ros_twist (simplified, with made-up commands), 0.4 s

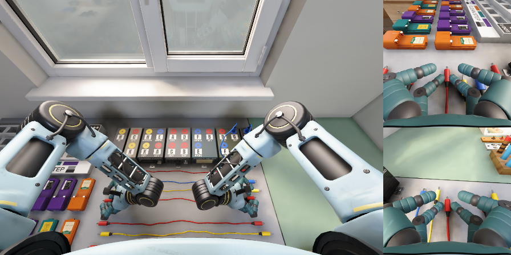R 253 -230 37, 8 -86 -50, -100 -9 0, 32, tips 19 -24 109, 19 24 109, -19 15 131, -19 -15 131. L 244 320 28, 0 87 -50, 100 1 0, 32, tips 19 24 109, 19 -24 109, -19 -12 131, -19 11 131. Base. Head 0 53. Camera 127 0 635, 60 0 -80, 0 -100 0

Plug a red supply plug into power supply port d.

right_twist: {linear: {x: 0.000, y: 0.000, z: -0.011}, angular: {x: 0.00, y: 0.00, z: 0.00}}
right_gripper: {position: 0.032}
right_thumb: {thumb_x: 0.000, thumb_y: 0.000, thumb_z: 0.000}
right_index: {index_x: 0.000, index_y: 0.000, index_z: 0.000}
right_middle: {middle_x: 0.000, middle_y: 0.000, middle_z: 0.000}
right_ring: {ring_x: 0.000, ring_y: 0.000, ring_z: 0.000}
left_twist: {linear: {x: 0.000, y: 0.000, z: 0.000}, angular: {x: 0.00, y: 0.00, z: 0.00}}
left_gripper: {position: 0.032}
left_thumb: {thumb_x: 0.000, thumb_y: 0.000, thumb_z: 0.000}
left_index: {index_x: 0.000, index_y: 0.000, index_z: 0.000}
left_middle: {middle_x: 0.000, middle_y: 0.000, middle_z: 0.000}
left_ring: {ring_x: 0.000, ring_y: 0.000, ring_z: 0.000}
cmd_vel: {linear: {x: 0.000, y: 0.000}, angular: {z: 0.000}}
head: {pan: 0.00, tilt: 0.00}
